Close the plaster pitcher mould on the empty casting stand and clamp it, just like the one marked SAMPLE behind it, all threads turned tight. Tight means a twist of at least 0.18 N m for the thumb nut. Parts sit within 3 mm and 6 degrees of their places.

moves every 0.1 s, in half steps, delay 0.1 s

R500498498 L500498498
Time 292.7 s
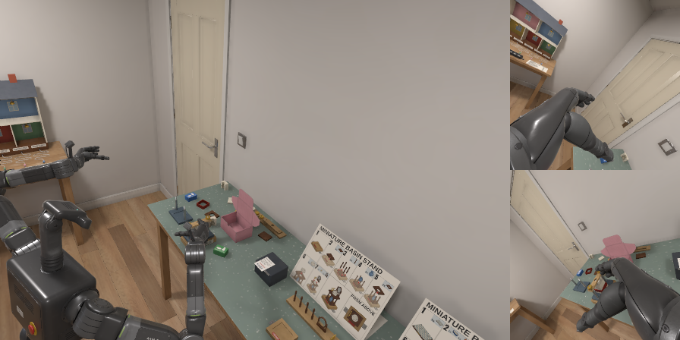C528 R448709516434536566569493572096t515488623i521606624m504606625r487607622l472604602e466756417 L332665588569522569570504428096t515512623i521394624m504394625r487393622l472396602e245679521

R498494498 L498494498
R498484496e500480490 L496484496e498480488
R498472496e498462482 L496472494e496460478
R498458494502500498500e496448478 L496458492502500498500e496444474
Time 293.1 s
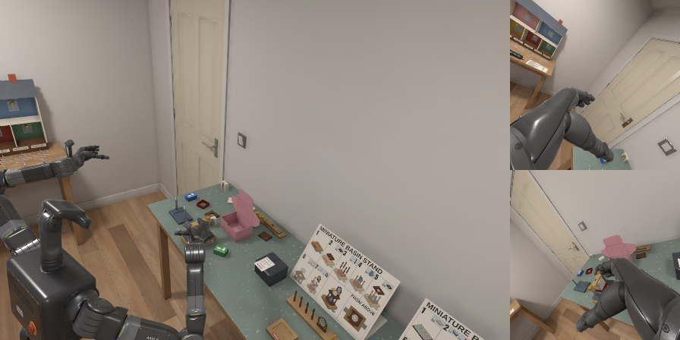C528 R448707516434536566569493572096t515488623i521606624m504606625r487607622l472604602e466755417 L332663588569522569570504428096t515512623i521394624m504394625r487393622l472396602e244678520

R496454496e494446484 L496454494e498438476
R498446498e494440488 L498446498e502432476
R500444500e494438490 L500444498e502432478
R500448500e494442490 L500448498e502436482
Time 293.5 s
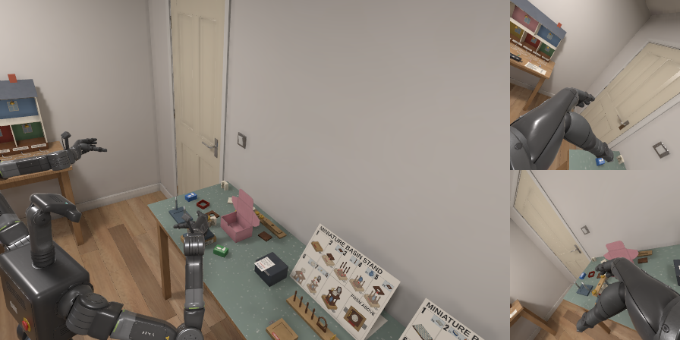C528 R447697515434536566569492572096t515488623i521606624m504606625r487607622l472604602e465743413 L332653587570521569570504428096t515512623i521394624m504394625r487393622l472396602e244666515

R500452500e494446490 L500452500e502440484
R500456498e494450492 L500456500e502444486
R500458500e494454492 L500458500e502446488
R500458500e494454494 L500458500e502446490
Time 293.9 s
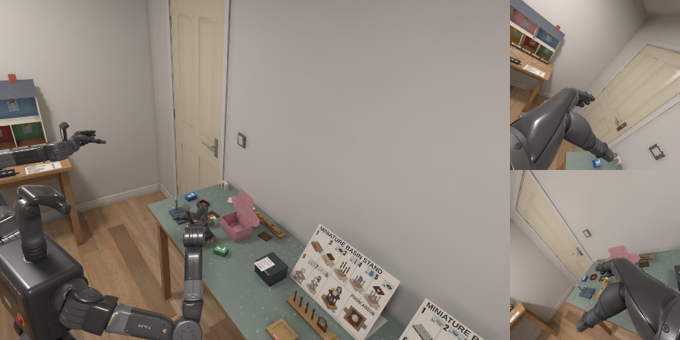C528 R447687515434536566569492572096t515488623i521606624m504606625r487607622l472604602e464731412 L332643587570521569570504428096t515512623i521394624m504394625r487393622l472396602e245653511

R502460500e494454492 L500458502e502446492
R502456500e494450492 L500456502e502446492
R500456500e496450494 L500456500e502446492
R500454500e496450494 L500456500e504446492
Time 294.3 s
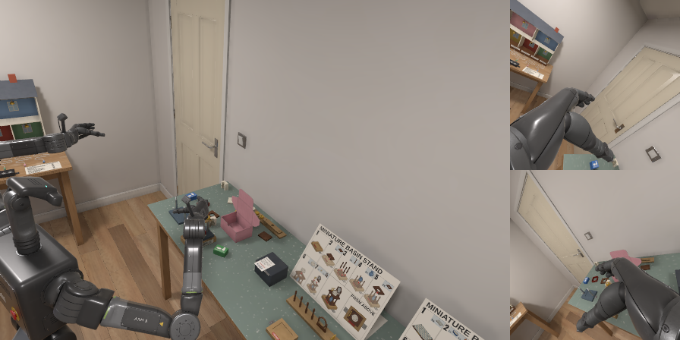C528 R447678515434536566569492572096t515488623i521606624m504606625r487607622l472604602e463722410 L332634587570521569570504428096t515512623i521394624m504394625r487393622l472396602e245642510

R500458502e496452494 L500458500e504446492
R500458502e496452494 L502458502e504446494
R500456502e496450494 L502456502e504448494
R502456500e498452496 L500456502e504450494
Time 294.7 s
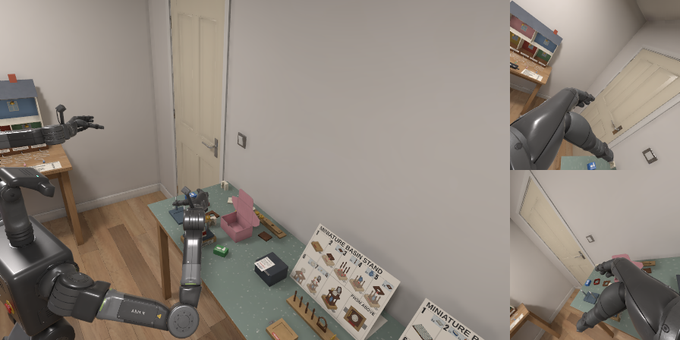C528 R447670515434536566569492572096t515488623i521606624m504606625r487607622l472604602e462711409 L332626587570521569570504428096t515512623i521394624m504394625r487393622l472396602e245631508

R502458500e498454496 L500458500e502452494
R500462500e498454494 L500460500498500502500e502452496
R500460500e498452494 L502460502e502450496
R500464500498500502500e498454494 L500464502e502452498
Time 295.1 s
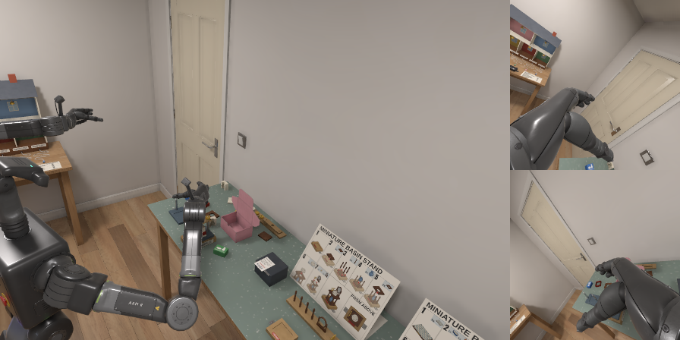C528 R447661515434536566569492572096t515488623i521606624m504606625r487607622l472604602e462702408 L332617588569522569570504428096t515512623i521394624m504394625r487393622l472396602e246620507

R500472500e498462492 L500472500e500458498
R500484500e500474492 L500482500e500474498
R500492500 Le502490498
hold
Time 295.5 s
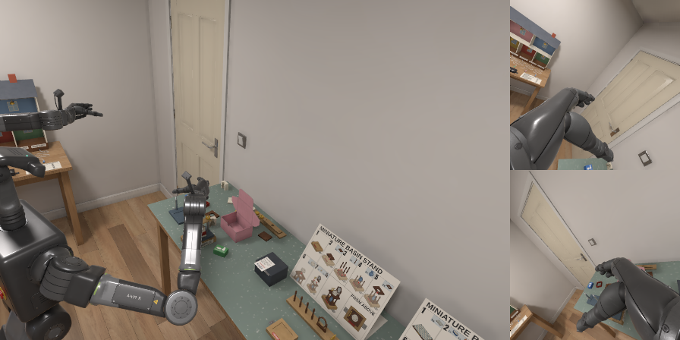C528 R448657516434536566569493572096t515488623i521606624m504606625r487607622l472604602e461694406 L333613588569522568570504428096t515512623i521394624m504394625r487393622l472396602e246612506

hold
hold
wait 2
R494496500502500504500
R486490500504496514500
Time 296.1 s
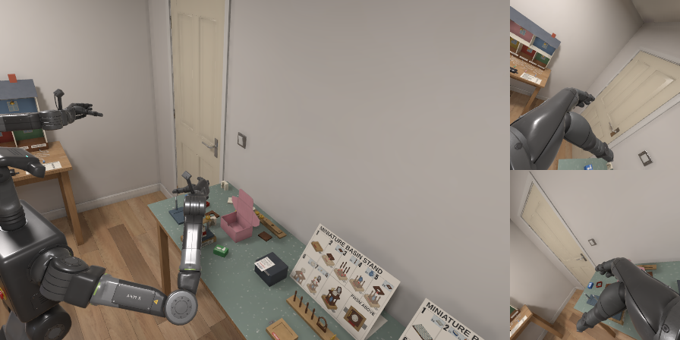C528 R448657516434536566569493572096t515488623i521606624m504606625r487607622l472604602e461694407 L332612588569522569570504428096t515512623i521394624m504394625r487393622l472396602e246612506

R478484498508494526500e498506496
R472476498510492540500e496512496
R466468494512488554500e494518498
R464460490514484568500e492524498
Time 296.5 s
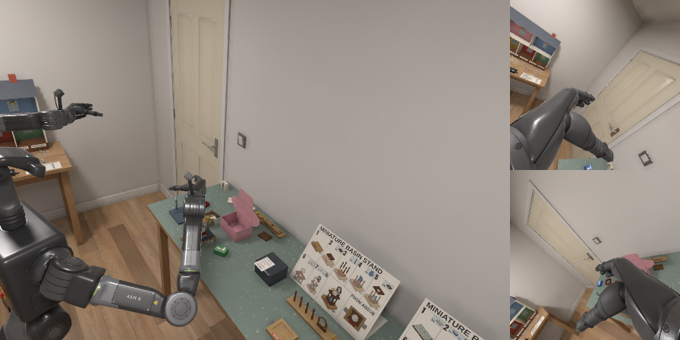C528 R444653515427521565567502575096t515488623i521606624m504606625r487607622l472604602e461695406 L332612588569522569570504428096t515512623i521394624m504394625r487393622l472396602e246612506

R466454486514482580500e490528498
R474444480512478594500e488532498
R488442472511474606500e486532494
R508444468509470614500e486534490
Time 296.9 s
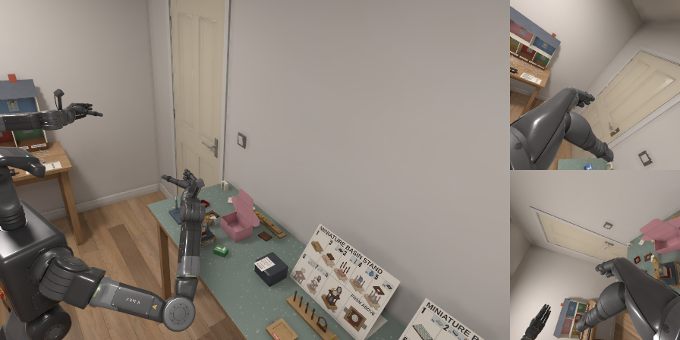C528 R437642512421472555548527583096t515488623i521606624m504606625r487607622l472604602e459701406 L332612588569522569570504428096t515512623i521394624m504394625r487393622l472396602e246612506

R528450466505466624500e482540490
R550460464503462634500e480542490
R568478466503460640500e476542486
R584502472501456646500
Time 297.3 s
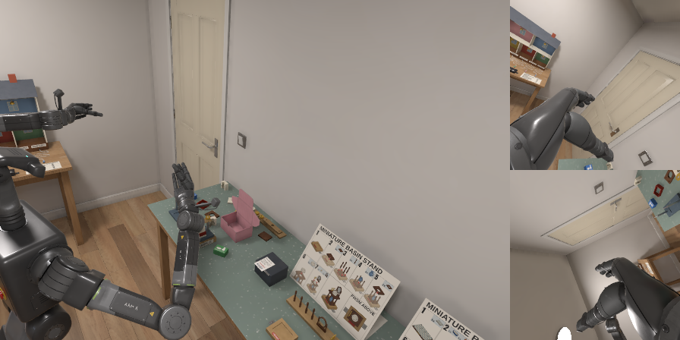C528 R443630505463415538494543590096t515488623i521606624m504606625r487607622l472604602e456708403 L332612588569522569570504428096t515512623i521394624m504394625r487393622l472396602e246612506

R592526476501454648500
R596556484503452650500
R590582490503454652500
R578606494505454652500
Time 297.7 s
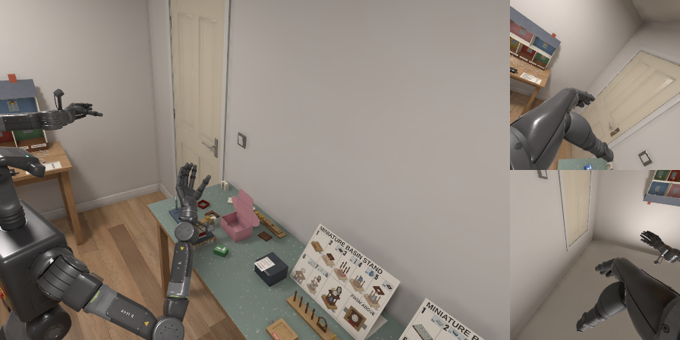C528 R465635500546420539437502578096t515488623i521606624m504606625r487607622l472604602e450716399 L332612588569522569570504428096t515512623i521394624m504394625r487393622l472396602e246612506

R558622496505460648500
R538638500505464646500e466536474
R518650500503472640500e468530472
R502666500495482634500e466530474
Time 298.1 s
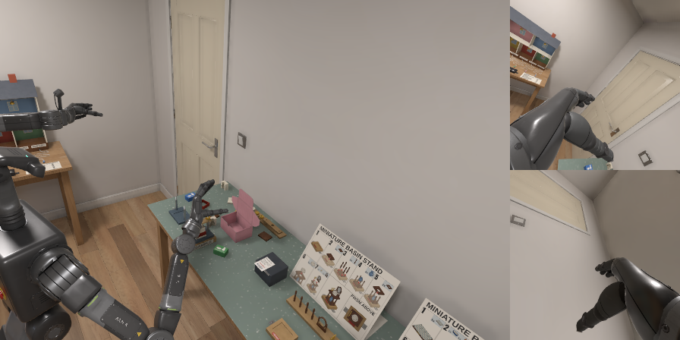C528 R480662500581494559453434558096t515488623i521606624m504606625r487607622l472604602e444724394 L332612588569522568570504428096t515512623i521394624m504394625r487393622l472396602e246612506

R492684500483492622500e466528476
R482688496471502598500e468524480
R476688490462508576500
R474672482458508554500
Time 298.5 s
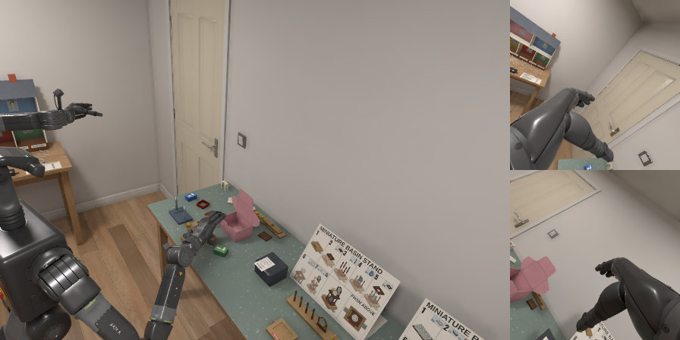C528 R477702500553560560514424563096t515488623i521606624m504606625r487607622l472604602e437730388 L332612588569522569570504428096t515512623i521394624m504394625r487393622l472396602e246612506

R472652476458508540500
R472626474462506528500e484512494
R476598476468504522500e488512498
R480572480474502516500e492508498
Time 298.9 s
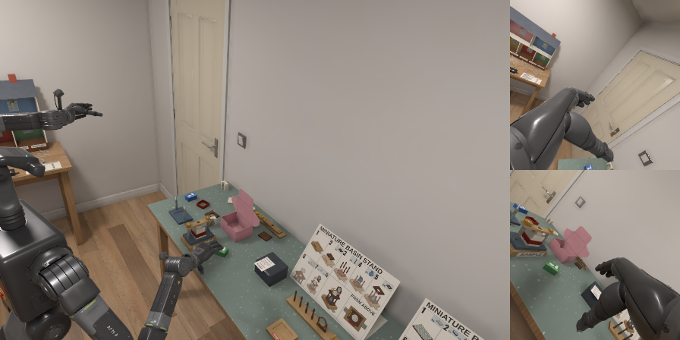C528 R471735495532587537538453580096t515488623i521606624m504606625r487607622l472604602e432733386 L332612588569522569570504428096t515512623i521394624m504394625r487393622l472396602e246612506

R488540486484500508500e496502500
R494518494492500504500
hold
hold
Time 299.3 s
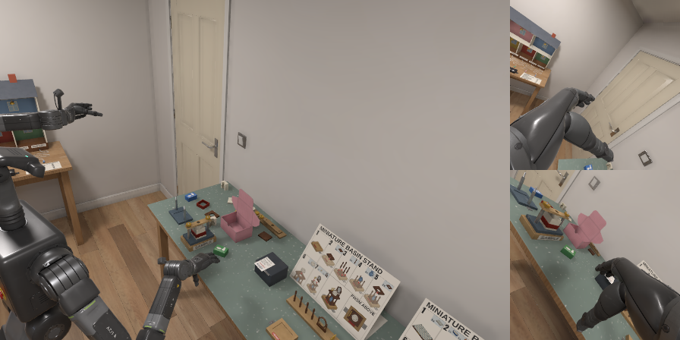C528 R468746491525594525542467584096t515488623i521606624m504606625r487607622l472604602e431734386 L332612588569522569570504428096t515512623i521394624m504394625r487393622l472396602e246612506

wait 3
R502498500
R502496500
hold
hold
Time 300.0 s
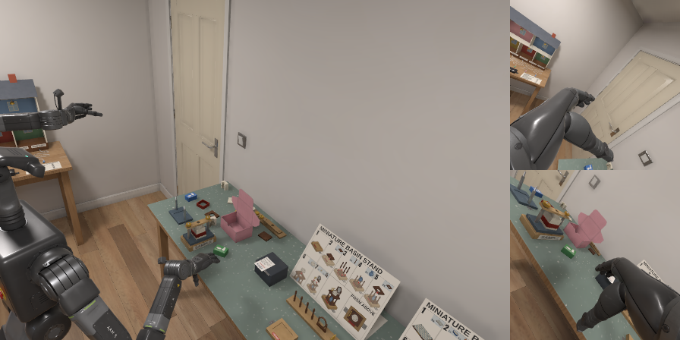C528 R468746491525594524542467584096t515488623i521606624m504606625r487607622l472604602e431734386 L332612588569522569570504428096t515512623i521394624m504394625r487393622l472396602e246612506

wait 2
L500502500498502498500
L500508502494504492500
L498516504488506484500e488512502
L498526504480510476500e482516500
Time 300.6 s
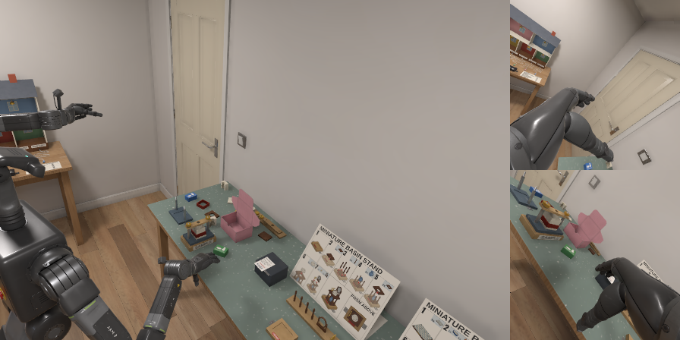C528 R468746491525594525542467584096t515488623i521606624m504606625r487607622l472604602e431734386 L332613588571522567569501427096t515512623i521394624m504394625r487393622l472396602e246613507

L498532502474514468500e474524502
L500536500468516460500e468534508
L504536498464520452500e464542510
L508536494458522442500e462548512
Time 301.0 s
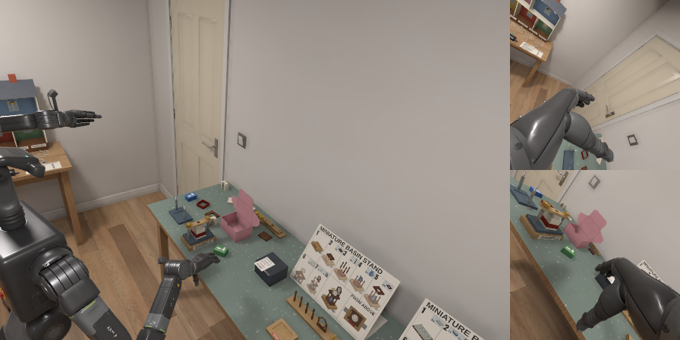C528 R468745491525594525542467584096t515488623i521606624m504606625r487607622l472604602e431734386 L332619588580516557559474424096t515512623i521394624m504394625r487393622l472396602e241618507

L512528488454524432500e460556514
L514520484448526422500e460564516
L516508482446528414500e464572518
L514494484442528406500e466580522
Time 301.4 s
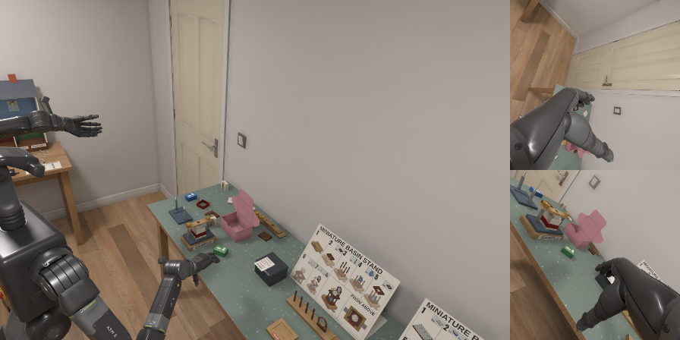C528 R468745491525594525542467584096t515488623i521606624m504606625r487607622l472604602e431733386 L335624585590490542523430433096t515512623i521394624m504394625r487393622l472396602e233629510

L508482488439528398500e472586526
L498470496435528394500e478590530
L488466506431528386500e486598534
L476466522427524384500
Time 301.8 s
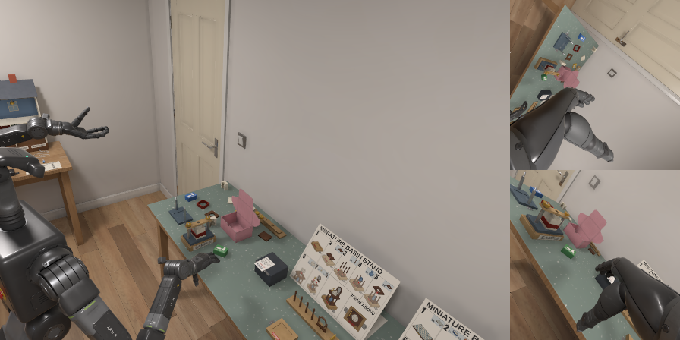C528 R468745491525594525542467584096t515488623i521606624m504606625r487607622l472604602e431734386 L336620582574445540454416471096t515512623i521394624m504394625r487393622l472396602e227645515

L468478538421522384500
L464494552417522386500
L468518566413520388500
R502500500 L478546576409518392500e542600550
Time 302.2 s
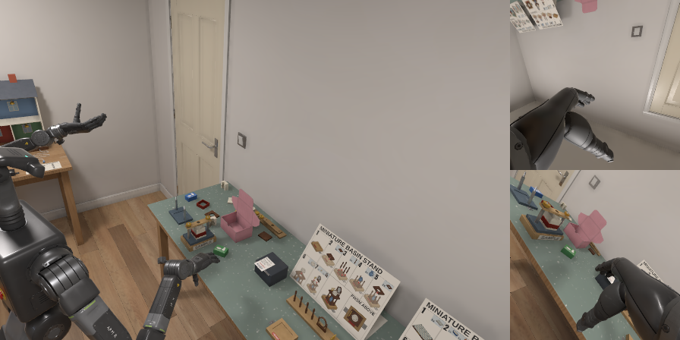C528 R468745491525594525542467584096t515488623i521606624m504606625r487607622l472604602e431734386 L327614591527432568404477516096t515512623i521394624m504394625r487393622l472396602e228664523

L500574576407516402500e550586548
L522602568402516409500e560578546
L548622550400516419500e566570544
L570634530400514433500e570558542
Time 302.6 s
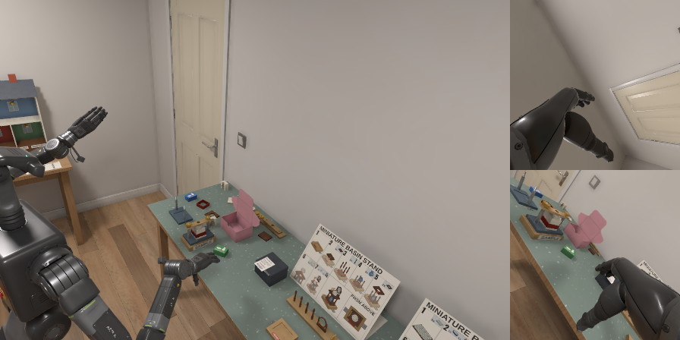C528 R468746491525594524542467584096t515488623i521606624m504606625r487607622l472604602e431734386 L325631607504482598420558514096t515512623i521394624m504394625r487393622l472396602e238683533

L580638510404510448500e572546538
L582640490408504460500e568542532
L576632472414500472500e564536526
L554614466424494478500e556526520
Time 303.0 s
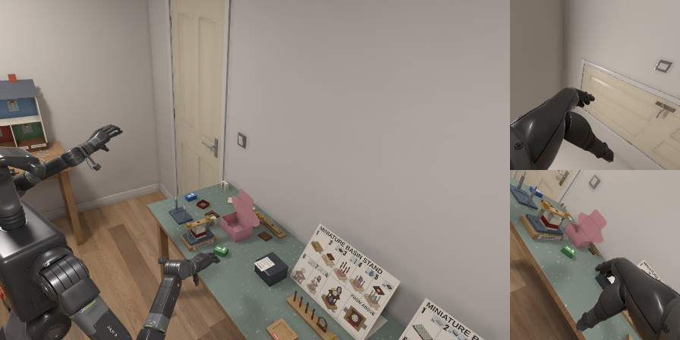C528 R468746491525594524542467584096t515488623i521606624m504606625r487607622l472604602e431734386 L340662611516545588449580468096t515512623i521394624m504394625r487393622l472396602e252693540

L524586472438486484500e540516514
L506568476448482488500e532512510
L500558476454482492500e526512508
L500550474460484494500e526508508
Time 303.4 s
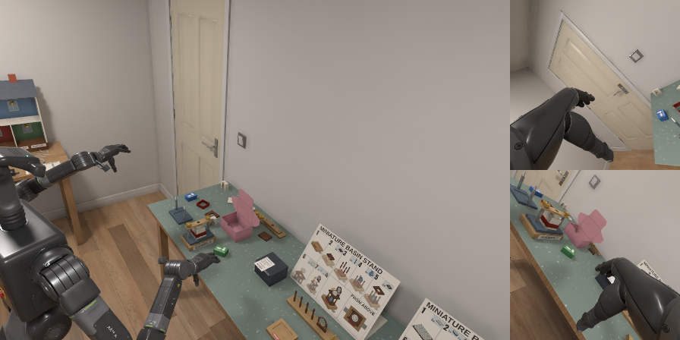C528 R468746491525594524542467584096t515488623i521606624m504606625r487607622l472604602e431734386 L348683604519578560463562431096t515512623i521394624m504394625r487393622l472396602e261698544

L502540474466486496500
L502532478472490498500
L500524480478492500500
L498518484486494500500
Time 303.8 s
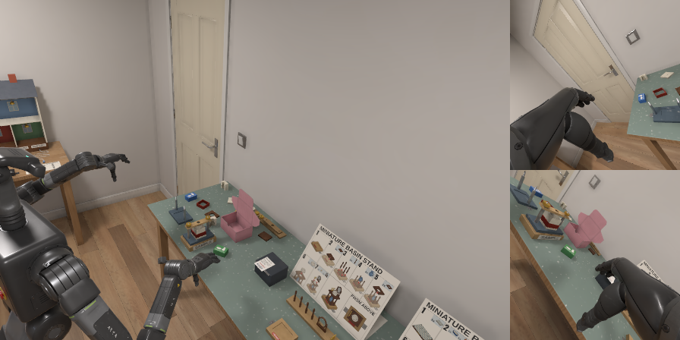C528 R468746491525594524542467584096t515488623i521606624m504606625r487607622l472604602e431734386 L348693598517590540473543414096t515512623i521394624m504394625r487393622l472396602e266700545

L498508490492496500500
L500502494
L500498498
hold
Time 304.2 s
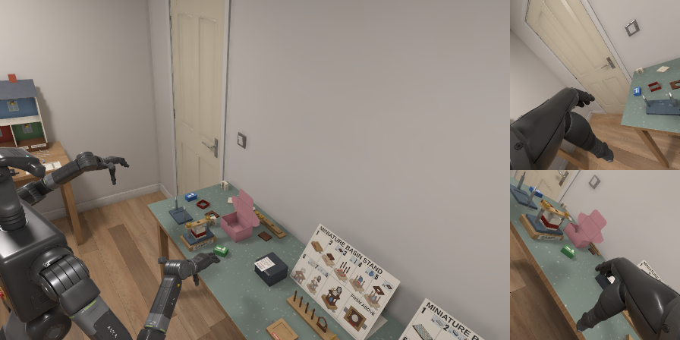C528 R468746491525594524542467584096t515488623i521606624m504606625r487607622l472604602e431734386 L348696596516593534476537410096t515512623i521394624m504394625r487393622l472396602e267701545

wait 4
L498496498
hold
hold
L500498498
hold
hold
Li501500500m501500500r500516501l500505503
Li502500500r500544493l502529507
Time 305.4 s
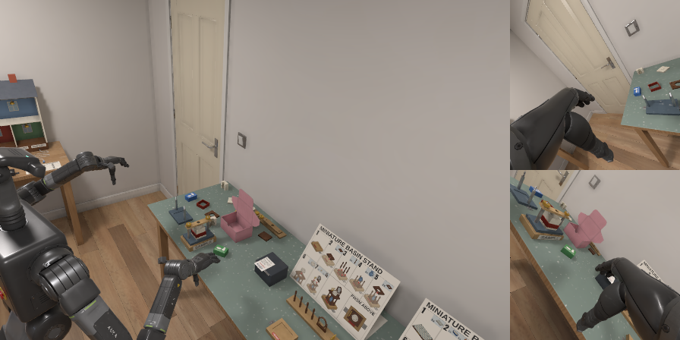C528 R468746491525594524542467584096t515488623i521606624m504606625r487607622l472604602e431734386 L348696596516593534476537410096t515512623i521394624m504394625r487393622l472396602e267700545

Lm502500500r502562465l507558492
Li502500500r503549448l507559463
Lr502521456l504535452
Lr501504480l501508466
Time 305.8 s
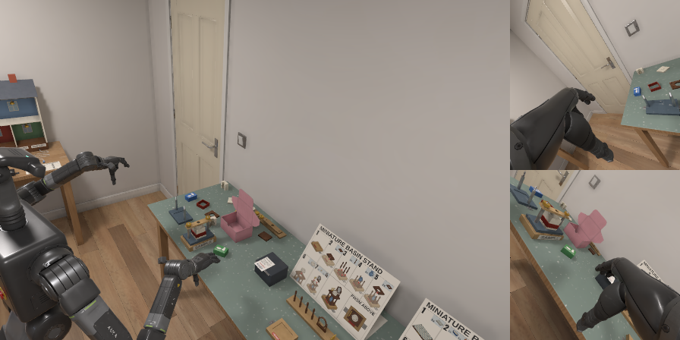C528 R468746491525594524542467584096t515488623i521606624m504606625r487607622l472604602e431734386 L348696596516593534476537410096t515512623i523394624m506394625r489457590l478453595e267700545

Ll500499490
Lr500500498l501500498
Lr500500496l501499498 B503502498
Lr500499496l500499497 B509505493
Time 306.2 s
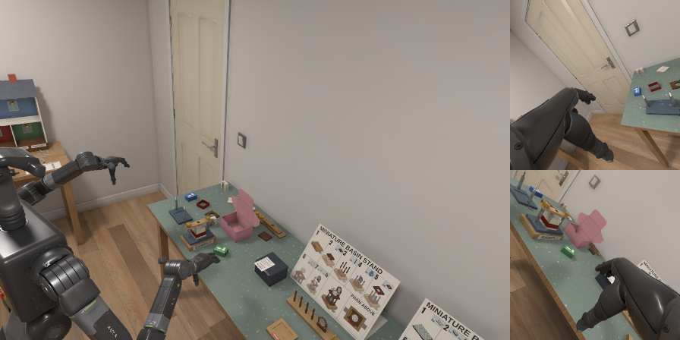C528 R468746491525594524542467584096t515488623i521606624m504606625r487607622l472604602e431734386 L348696596516593534476537410096t515512623i524395624m506394625r490460570l479462563e267700545

Lr500500498 B516510487
Lr500500499 B524514482
B532519477
B539523472
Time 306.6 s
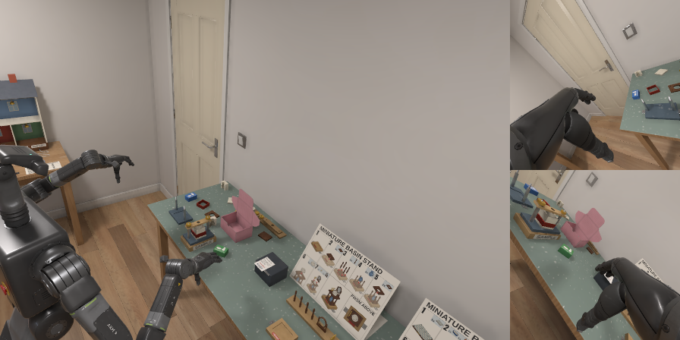C528 R470745493525594524545467583096t515488623i521606624m504606625r487607622l472604602e430734390 L354695601517593534473537411096t515512623i524395624m506394625r490460566l478461560e271700554

B544526467
B550528463
B555531459
B559533457
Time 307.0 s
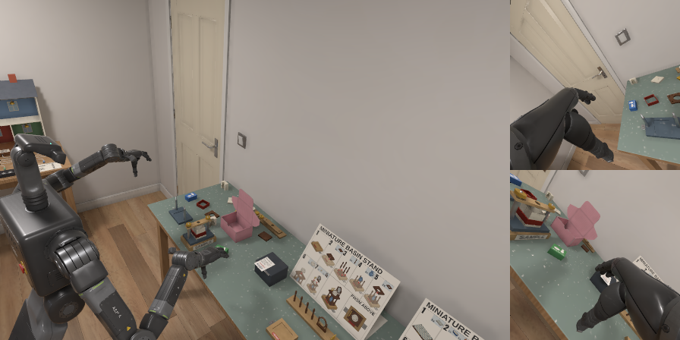C528 R477745502528594521552467579096t515488623i521606624m504606625r487607622l472604602e428734402 L371695620520593532465537414096t515512623i524395624m506394625r490460566l478461560e285700580

B561535455
B563535453
B564535453
B565536452
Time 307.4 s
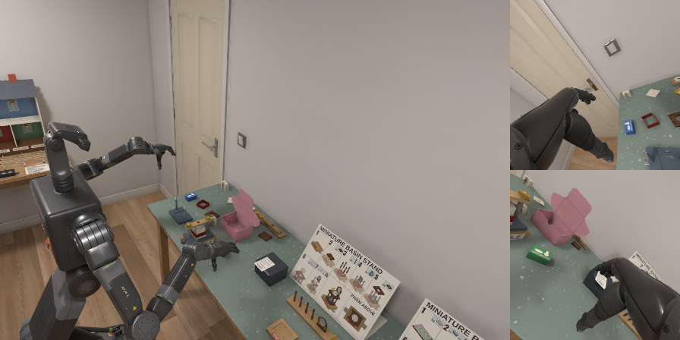C528 R488746512530594517562467571096t515488623i521606624m504606625r487607622l472604602e427734419 L398696643524593529454537419096t515512623i524395624m506394625r490460566l478461560e308700614

B563536454
B560534455
B558532457
B554530460
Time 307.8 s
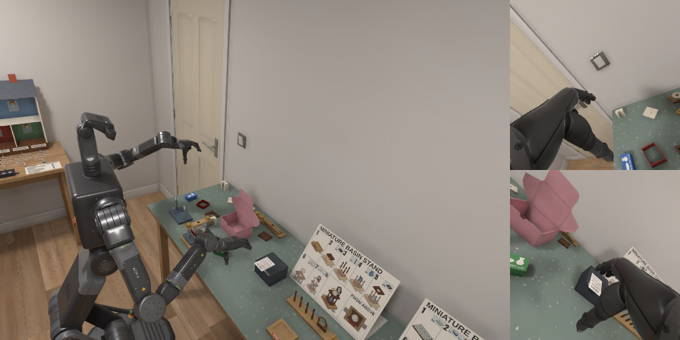C528 R502746521532594513571467562096t515488623i521606624m504606625r487607622l472604602e428734437 L430696663527593525443537426096t515512623i524395624m506394625r490460566l478461560e337700646

B549528464
B543525468
B537522472
B530518477
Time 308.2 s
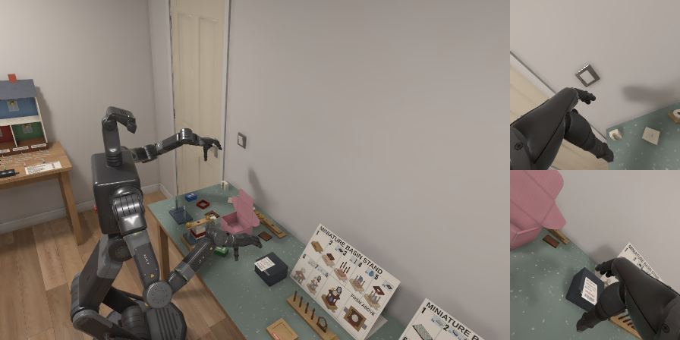C528 R513746526533594510577467554096t515488623i521606624m504606625r487607622l472604602e430734450 L458696675530593522436537433096t515512623i524395624m506394625r490460566l478461560e362700669

B523513483
B515509489
B508505494
hold
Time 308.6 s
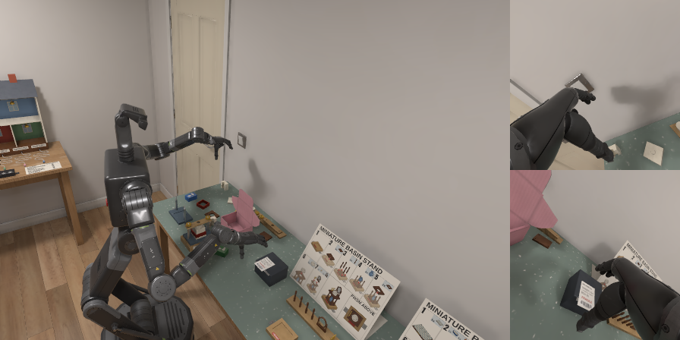C528 R519746528534594508580467550096t515488623i521606624m504606625r487607622l472604602e432734457 L471696680531593520432537436096t515512623i524395624m506394625r490460566l478461560e376700679

hold
hold
hold
hold
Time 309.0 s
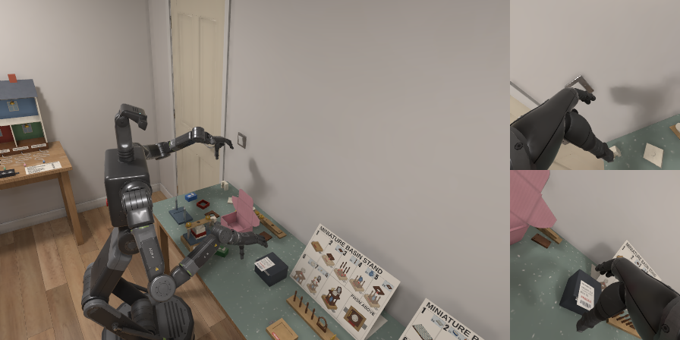C528 R518746528534594508580467550096t515488623i521606624m504606625r487607622l472604602e432734457 L471695680531593521432537437096t515512623i524395624m506394625r490460566l478461560e376700679

hold
hold
hold
L502518498500506504500t500499500i500503501m500501500
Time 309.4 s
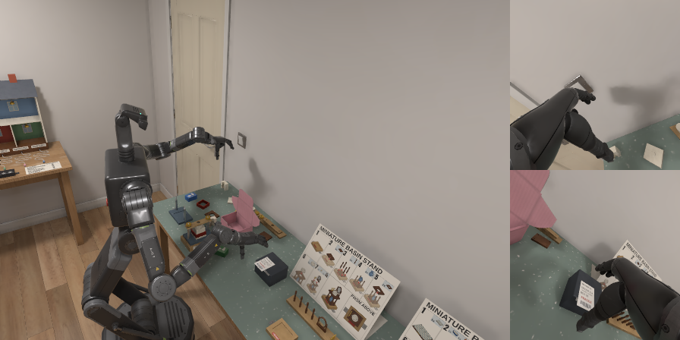C528 R519746528534594508580467550096t515488623i521606624m504606625r487607622l472604602e432734458 L472696680531593521432537437096t515512623i524395624m506394625r490460566l478461560e377700679

L508542498500514508500t500494501i500510501m500507500
L516572500502522512500t500488501i500514501m500512500
L522588500502528516500t500490501m500512500
L524602498500532518500i500504500m500505500
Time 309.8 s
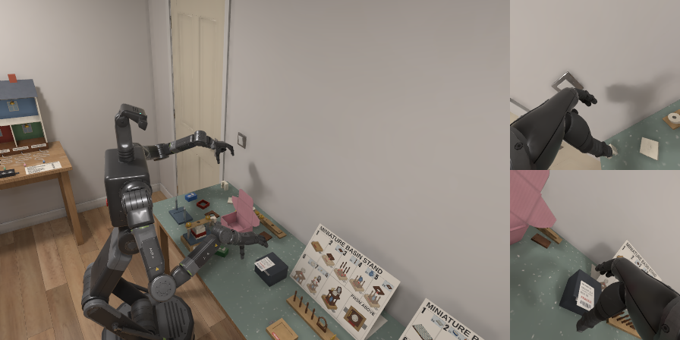C528 R519746528534594508580467550096t515488623i521606624m504606625r487607622l472604602e432734458 L474707679527595518423532445084t515504624i524407626m506403625r490460566l478461560e374702679

L526606496498534518500t500498500i500499500
L526610496498534516500t500494501i500503500m500503500r500500499l501500499
L526608498498534516500t500497500i500501500m500502500r500499500l501500500
L524608498496536516500t500495500i500501500m500502500r500500499
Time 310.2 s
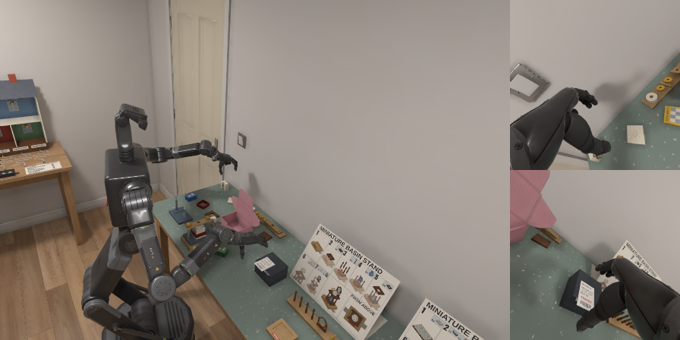C528 R519746528534594508580467550096t515488623i521606624m504606625r487607622l472604602e432734458 L479729679518598512409521465074t515498625i524410626m506407625r490460566l479461559e373707677

L524608498496536516500t500490500i500504500m500505500r500500498l500500498
L524606498496536514500t500501500i500499500m500501500r500500501l500500501
L524604498494534514500r500500501l500500501
L522594498494532512500l500500501
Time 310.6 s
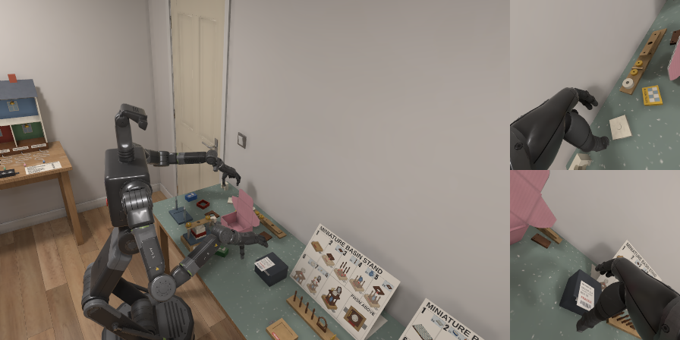C528 R519746528534594508580467550096t515488623i521606624m504606625r487607622l472604602e432734458 L484752679508600505401509489067t515493625i524411626m506410625r490460566l479461559e377711674

L518584498494528510500
L512562498496522506500
L506542498498514504500
L502518500
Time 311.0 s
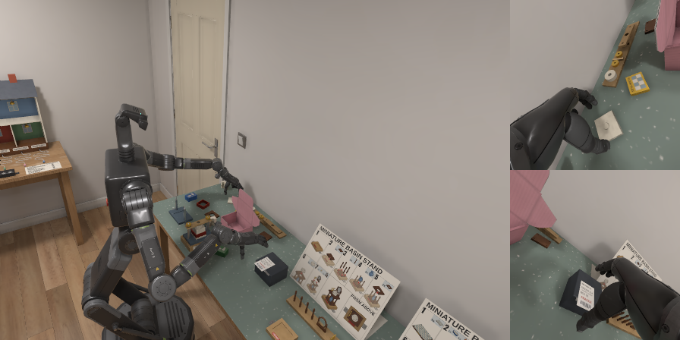C528 R519746528534594508580467550096t515488623i521606624m504606625r487607622l472604602e432734458 L488768678502600500400502507073t515497625i524409626m506409625r490460566l479461560e386714669

L498506498500502500500
L498496500
hold
hold
hold
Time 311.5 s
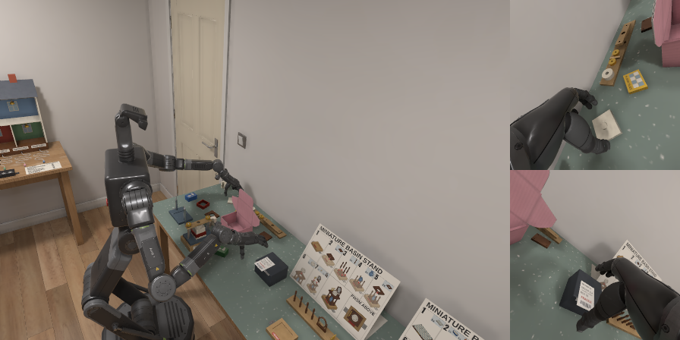C528 R519746528534594508580467550096t515488623i521606624m504606625r487607622l472604602e432734458 L488770678501600500400501509073t515497625i524409626m506409625r490460566l479461560e388715668

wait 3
L498516500
L496532500
L496536498
L498528500
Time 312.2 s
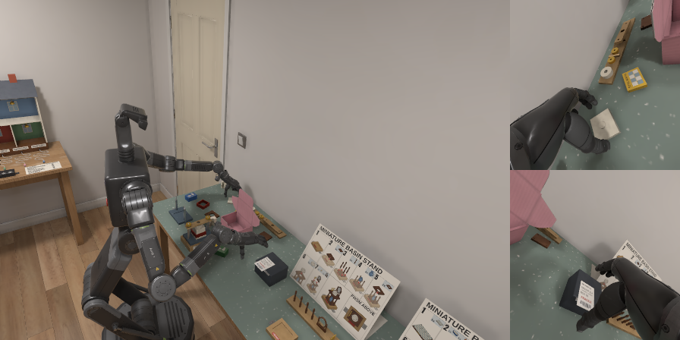C528 R519746528534594508580467550096t515488623i521606624m504606625r487607622l472604602e432734458 L488773678501600500400501509073t515497625i524409626m506409625r490460566l479461560e388716667

L500526500
L500524500
L498514498
hold
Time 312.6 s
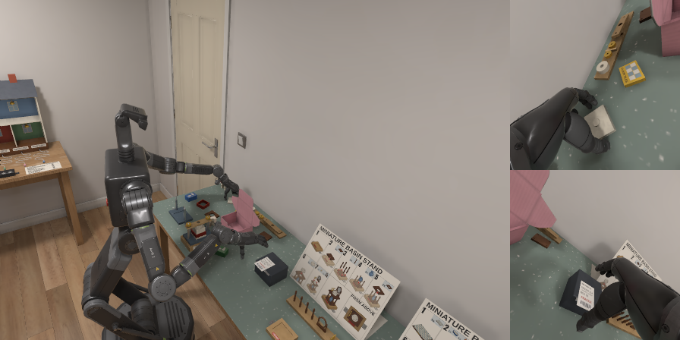C528 R519746528534594508580467550096t515488623i521606624m504606625r487607622l472604602e432734458 L488779678501600500400501509073t515497625i524409626m506409625r490460566l479461560e389718665

hold
Lt500499500i500502500m500503500
Lt500493500i500507500m500508500
Lt500489500i500511500m500512500
Lt500490500i500510500m500505500
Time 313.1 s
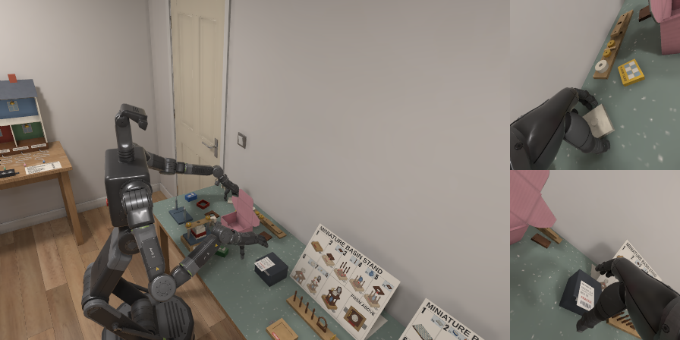C528 R519746528534594508580467550096t515488623i521606624m504606625r487607622l472604602e432734458 L488780678501600500400501509069t515496625i524411626m506412625r490460566l479461560e389718665

Lt500497500i500504500m500505500
Lt500499500i499500500m500502500
Lt500494499i499503499m500505499r500500498l500500499
Lt500487499i499505500m500506499r500500497l501500497
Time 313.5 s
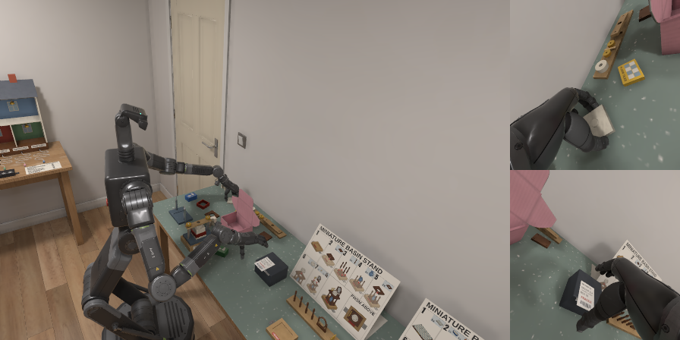C528 R519746528534594508580467550096t515488623i521606624m504606625r487607622l472604602e432734458 L488780678501600500400501509058t515491625i524418626m506418626r490460566l479461560e389718665

Lt501485499i500506500m500507499
Lt501484499i500508500m500508499r500500497
Li500508499m500509498r500500497l501500498
Ll500500498
Lr500500497l500500498
